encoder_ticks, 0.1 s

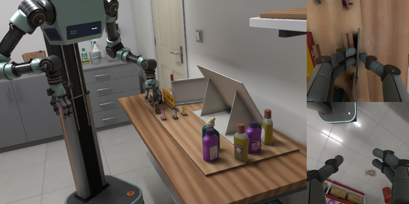R joints -36 38 139 29 -96 27, 233 -300 215, 0 0 -100, 100 0 0, 57, tips 0 -37 145, 12 36 146, -12 36 146. L joints -28 20 108 26 -70 50, 296 288 73, 15 -15 -98, -70 -72 0, 7, tips 0 12 146, 12 -12 147, -12 -12 147. Torso joints 918. Base. Camera 1371 -968 667, -61 71 -34, 78 62 -10
1636,2476,3632,2382,961,2360,57,0,-37,145,12,36,146,-12,36,146,1733,2275,3282,2342,1247,2617,7,0,12,146,12,-12,147,-12,-12,147,918,0,0,2048

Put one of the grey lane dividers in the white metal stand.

1636,2475,3632,2382,961,2360,57,0,-38,145,12,37,146,-12,37,146,1733,2275,3282,2342,1247,2617,0,0,6,146,12,-7,147,-12,-7,147,918,0,0,2048
